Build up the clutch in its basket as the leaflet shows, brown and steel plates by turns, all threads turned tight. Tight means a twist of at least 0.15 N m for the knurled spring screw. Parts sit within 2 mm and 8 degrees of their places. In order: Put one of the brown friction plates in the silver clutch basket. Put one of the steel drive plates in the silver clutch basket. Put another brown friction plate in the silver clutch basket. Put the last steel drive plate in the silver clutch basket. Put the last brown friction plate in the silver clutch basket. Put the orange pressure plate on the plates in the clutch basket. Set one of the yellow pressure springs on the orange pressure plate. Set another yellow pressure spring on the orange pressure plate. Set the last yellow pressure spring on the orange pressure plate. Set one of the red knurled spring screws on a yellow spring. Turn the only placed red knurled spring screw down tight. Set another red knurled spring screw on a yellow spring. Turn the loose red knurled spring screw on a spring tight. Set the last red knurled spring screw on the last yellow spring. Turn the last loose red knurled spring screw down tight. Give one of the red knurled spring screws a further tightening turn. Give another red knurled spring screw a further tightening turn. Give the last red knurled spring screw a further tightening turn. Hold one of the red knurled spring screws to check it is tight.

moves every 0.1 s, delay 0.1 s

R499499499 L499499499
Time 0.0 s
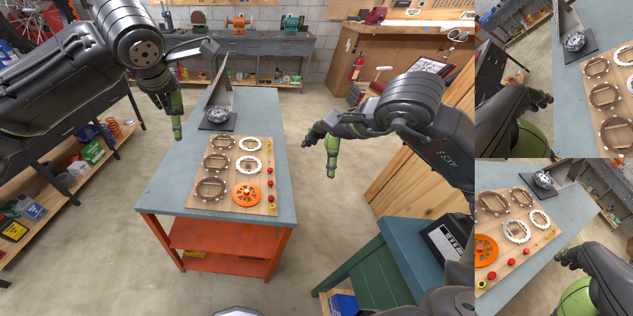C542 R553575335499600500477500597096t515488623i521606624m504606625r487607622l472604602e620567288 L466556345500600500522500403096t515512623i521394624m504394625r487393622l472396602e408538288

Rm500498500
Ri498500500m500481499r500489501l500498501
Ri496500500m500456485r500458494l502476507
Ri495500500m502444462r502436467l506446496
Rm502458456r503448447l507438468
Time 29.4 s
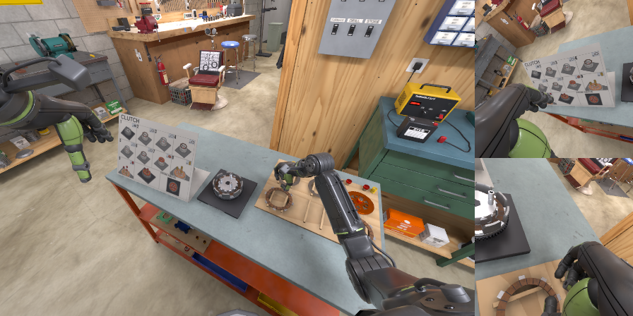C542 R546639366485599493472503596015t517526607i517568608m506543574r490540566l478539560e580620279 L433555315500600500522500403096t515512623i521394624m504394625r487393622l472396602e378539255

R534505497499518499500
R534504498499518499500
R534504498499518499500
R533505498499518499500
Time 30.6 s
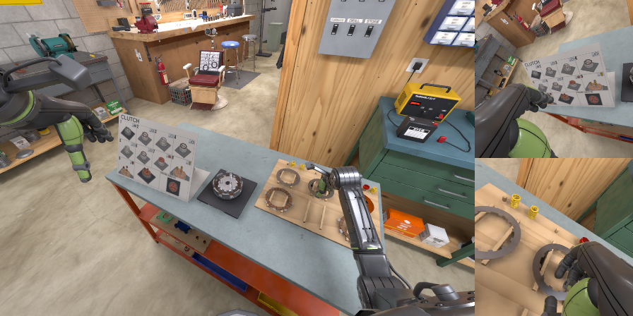C542 R585649365485599501550507586015t517526607i517568608m506543574r490540566l478539560e583623269 L433555315500600500522500403096t515512623i521394624m504394625r487393622l472396602e377539255

R501511499
R500503498500502499500
hold
R500499499500500500500
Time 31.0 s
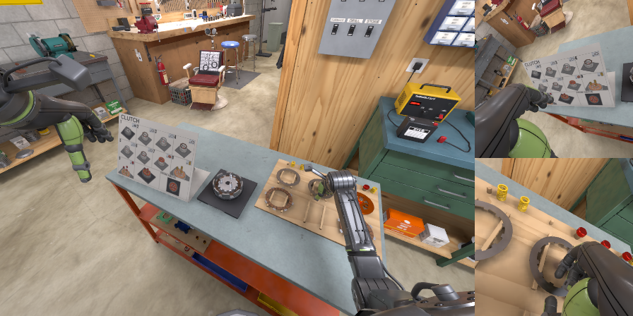C542 R586653365486599502558507581015t517526607i517568608m506543574r490540566l478539560e580624269 L433555315500600500522500403096t515512623i521394624m504394625r487393622l472396602e378539255

R500500500
R501504501
R502508501
R502510501
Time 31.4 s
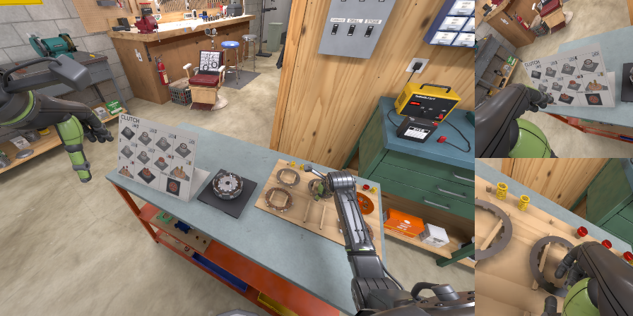C542 R587655365486599502558507581015t517526607i517568608m506543574r490540566l478539560e580624269 L433555315500600500522500403096t515512623i521394624m504394625r487393622l472396602e378539255

R501509500
R500505499
hold
hold
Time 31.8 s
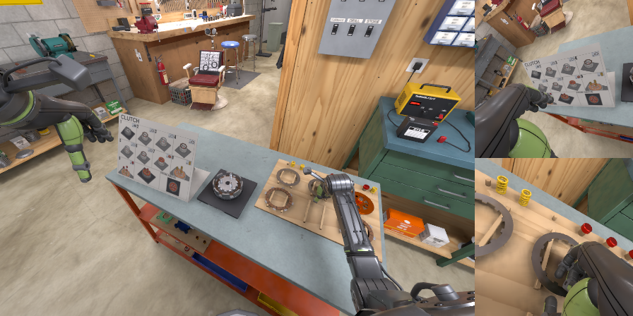C542 R587658366486599502558507581015t517526607i517568608m506543574r490540566l478539560e580625268 L433555315500600500522500403096t515512623i521394624m504394625r487393622l472396602e378539255

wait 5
R499498499t501504500i501495500
hold
Ri501495500
R500499500t500502500i500495500
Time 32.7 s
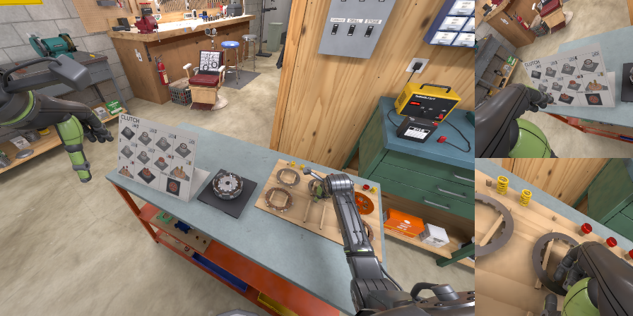C542 R587658366486599502558507581010t518529607i518564608m506543574r490540566l478539560e580625268 L433555315500600500522500403096t515512623i521394624m504394625r487393622l472396602e378539255

Rt500502500i500495500
Rt500498500i501495500
Rt500497500i501494500
Ri501494500
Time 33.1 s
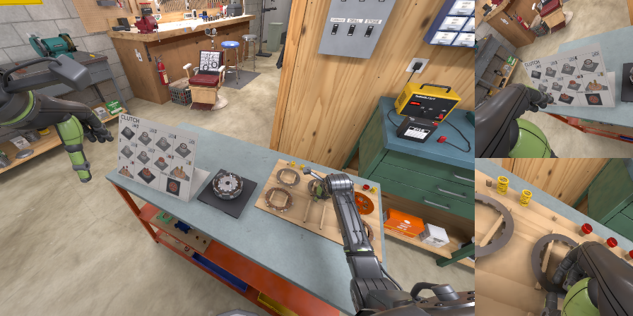C542 R587658366486599502558507581006t518530607i519559608m506543574r490540566l478539560e580625269 L433555315500600500522500403096t515512623i521394624m504394625r487393622l472396602e378539255

Ri501494500
Rt500501500i500499499
Rt500506498i500497497m500500499r500501499l500500499
Rt501510496i501494495m500500497r500500497l501500497
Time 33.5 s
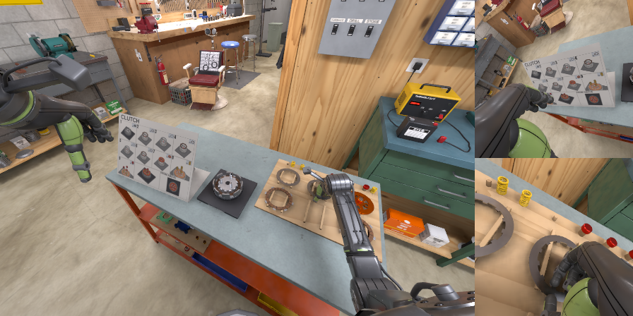C542 R587658366486599502558507581006t517528607i519554608m506543574r490540566l478539560e580625269 L433555315500600500522500403096t515512623i521394624m504394625r487393622l472396602e378539255

Rt501510496i502491495
Rm500500497r500500497
Ri501490494m500500497r500500497l501500497
Rt500507495m500500497
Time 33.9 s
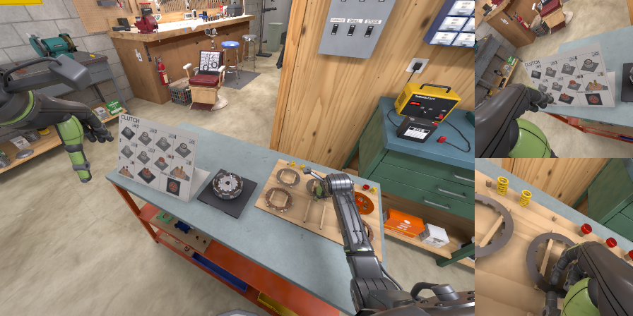C542 R587658366486599502558507581003t518532607i521556609m506544571r490540563l479539557e580625269 L433555315500600500522500403096t515512623i521394624m504394625r487393622l472396602e378539255

Rm500500497r500500497
Rm500500497r500500497l500500498
hold
Rm500500497r500501497l500501498
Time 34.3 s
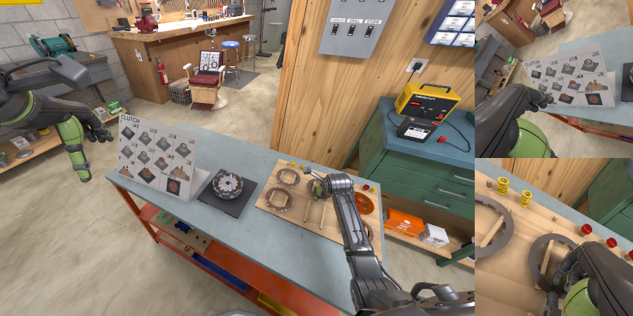C542 R587658366486599502558507581003t517532607i518557609m507544567r490540559l479539554e580625269 L433555315500600500522500403096t515512623i521394624m504394625r487393622l472396602e378539255

hold
hold
Rm500501498r500501499l500501499
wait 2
R501489499m500501499r499501499l500501499
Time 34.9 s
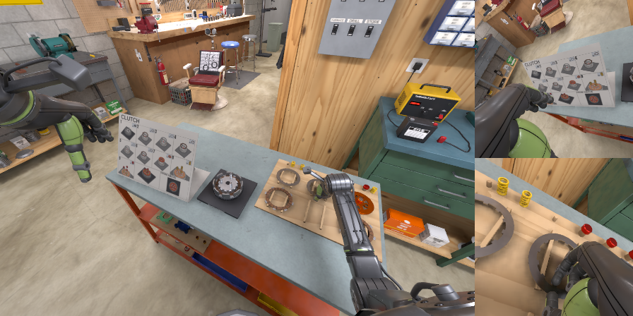C542 R587658366486599502558507581004t517532607i518557609m507545563r490541557l479541551e580625269 L433555315500600500522500403096t515512623i521394624m504394625r487393622l472396602e378539255

R501479499
R501474500
R500477500
R500485500
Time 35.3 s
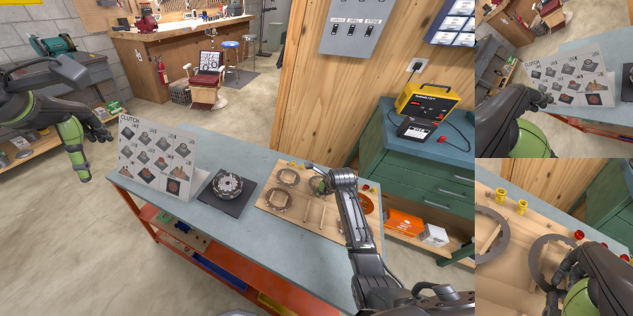C542 R587650366486599502558507581004t517532608i518557609m507545562r490542556l478542551e580624270 L433555315500600500522500403096t515512623i521394624m504394625r487393622l472396602e377539255

hold
R500498499
hold
R500497499
R500490499
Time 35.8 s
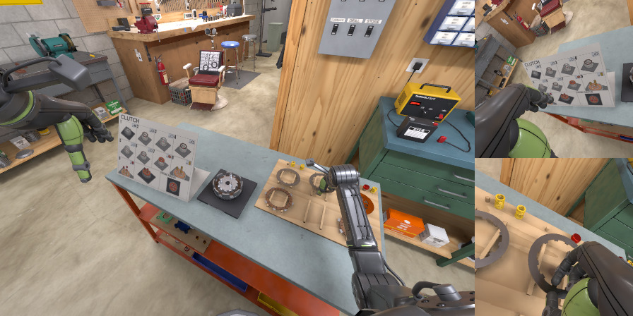C542 R587648366486599502558507581004t517532608i518557609m507545562r490542556l478542551e581623271 L433555315500600500522500403096t515512623i521394624m504394625r487393622l472396602e377539255

R500480500500498500500
R500470500500492500500
R499465500500486501500
R495467500500483501500
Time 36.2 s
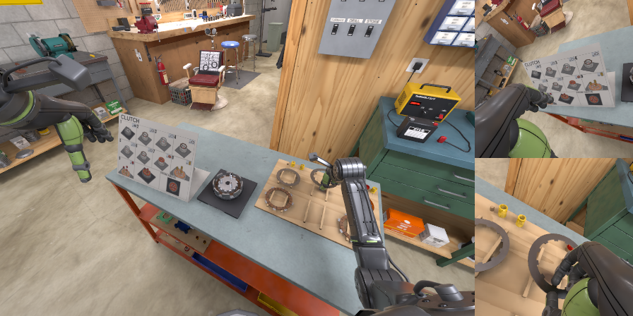C542 R587639366486599500552507585004t517532608i518557609m507545562r490542556l478542551e583622273 L433555315500600500522500403096t515512623i521394624m504394625r487393622l472396602e378539255

R488473501500482501500
R478482501500482500500
R470490501500483500500
R464495501500483501500
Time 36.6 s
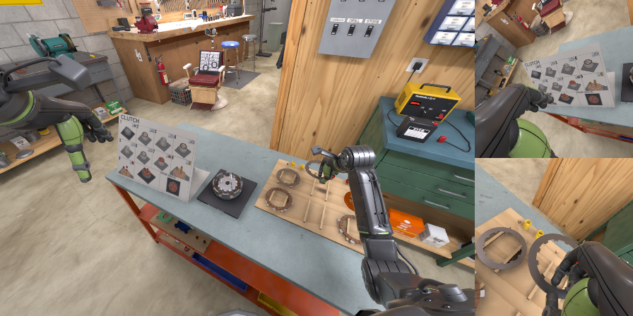C542 R580629366486599496527507596004t517532608i518557609m507545562r490542556l478542551e587618277 L433555315500600500522500403096t515512623i521394624m504394625r487393622l472396602e377539255

R461498500500482501500
R461498500500482501500
R461498500500482501500
R461499500500482501500
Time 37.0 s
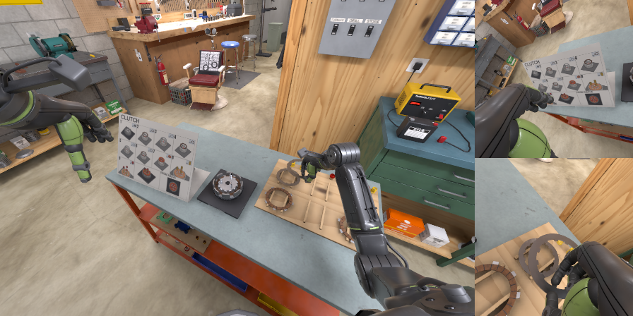C542 R564629366487599492501508600004t517532608i518557609m507545562r490542556l478542551e585618280 L433555315500600500522500403096t515512623i521394624m504394625r487393622l472396602e378539255

R461499501500483501500
R462499501500483501500
R462498500501482501500
R461498500501482501500
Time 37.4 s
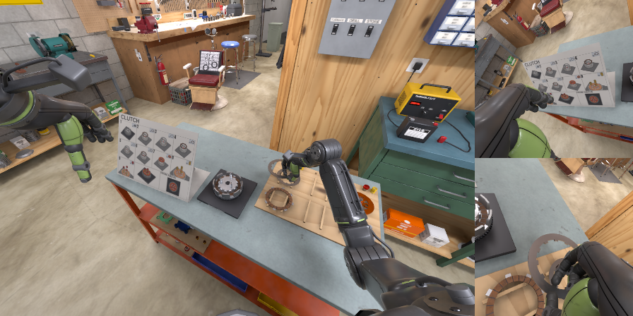C542 R547629366489599488475509596004t517532608i518557609m507545562r490542556l478542551e580617285 L433555315500600500522500403096t515512623i521394624m504394625r487393622l472396602e378539255

R461499500500483501500
R461498500500483501500
R461498500500482501500
R461499500500482501500
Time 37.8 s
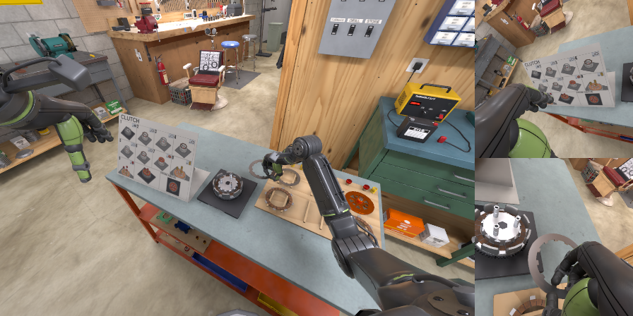C542 R531629366492599486450508586004t517532608i519557609m507545562r490542556l478542551e574615290 L433555315500600500522500403096t515512623i521394624m504394625r487393622l472396602e378539255

R461499500500482501500e477495514
R461498500500483501500t502507494i502490495r500501500
R462499499500483501500
R463500499501482501500
